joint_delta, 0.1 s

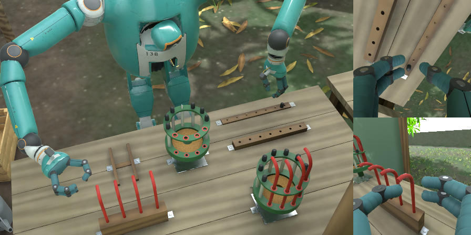R joints 69 79 -86 71 46 39 136, 657 -388 228, 81 58 -9, 59 -81 0, 26, tips 0 -22 130, 12 21 130, -12 21 130. L joints 106 92 -111 120 91 -61 71, 398 359 139, 6 2 -100, -91 -41 -7, 22, tips 0 20 146, 12 -19 147, -12 -19 147. Torso joints 467. Base. Camera 1363 -259 1273, -63 16 -76, 28 96 -4

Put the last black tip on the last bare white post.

R500500500500500500500499t500500500i500500500m500500500 L451541486477481541435499t500500500i500500500m500500500
